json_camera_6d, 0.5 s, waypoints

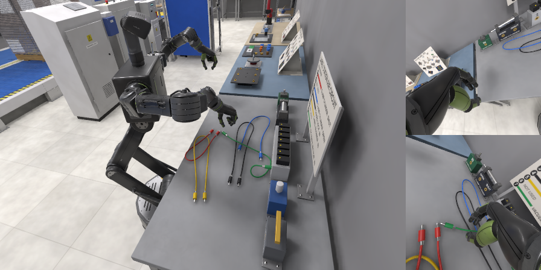R 124 -57 1115, 7 79 61, 93 -27 24, 25, tips 15 27 124, 24 67 126, 6 67 125, -10 40 66, -21 40 59. L 40 -421 1345, 8 79 61, -100 9 1, 24, tips 15 -28 124, 24 -66 126, 6 -67 125, -10 -40 66, -22 -39 60. Base. Camera 749, -8 -79 -61
{"right": {"position": [0.124, -0.057, 1.115], "rotation": [-0.359, -0.547, 0.756, 0.931, -0.274, 0.243], "gripper": 0.025, "thumb": [0.015, 0.027, 0.124], "index": [0.024, 0.067, 0.126], "middle": [0.006, 0.067, 0.125], "ring": [-0.010, 0.040, 0.066], "little": [-0.021, 0.040, 0.059]}, "left": {"position": [0.040, -0.421, 1.345], "rotation": [0.045, 0.605, -0.795, -0.996, 0.088, 0.011], "gripper": 0.024, "thumb": [0.015, -0.028, 0.124], "index": [0.024, -0.066, 0.126], "middle": [0.006, -0.067, 0.125], "ring": [-0.010, -0.040, 0.066], "little": [-0.022, -0.039, 0.060]}, "base": [0.000, 0.000, 0.000]}

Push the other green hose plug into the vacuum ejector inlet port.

{"right": {"position": [0.122, -0.066, 1.151], "rotation": [-0.626, -0.444, 0.641, 0.776, -0.431, 0.460], "gripper": 0.025, "thumb": [0.015, 0.027, 0.124], "index": [0.024, 0.067, 0.126], "middle": [0.006, 0.067, 0.126], "ring": [-0.010, 0.040, 0.065], "little": [-0.022, 0.040, 0.059]}, "left": {"position": [0.040, -0.421, 1.345], "rotation": [0.045, 0.605, -0.795, -0.996, 0.087, 0.010], "gripper": 0.024, "thumb": [0.015, -0.027, 0.124], "index": [0.023, -0.066, 0.125], "middle": [0.006, -0.067, 0.125], "ring": [-0.010, -0.040, 0.066], "little": [-0.020, -0.039, 0.060]}, "base": [0.000, 0.000, 0.000]}
